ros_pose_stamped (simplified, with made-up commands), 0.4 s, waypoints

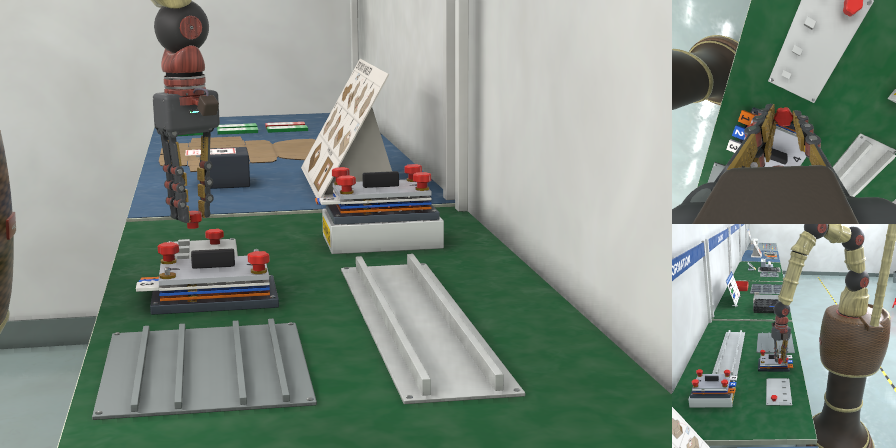R 451 170 920, 0 0 -100, 89 46 1, 29. Base. Camera 469 -1563 1277, 12 97 -22, 99 -12 -2
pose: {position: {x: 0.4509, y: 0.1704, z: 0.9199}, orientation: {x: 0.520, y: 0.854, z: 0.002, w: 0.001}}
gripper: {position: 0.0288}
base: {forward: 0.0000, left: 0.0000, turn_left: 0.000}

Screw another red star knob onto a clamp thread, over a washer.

pose: {position: {x: 0.4260, y: 0.0707, z: 0.9193}, orientation: {x: 0.250, y: 0.968, z: 0.000, w: 0.005}}
gripper: {position: 0.0209}
base: {forward: 0.0001, left: 0.0000, turn_left: 0.000}
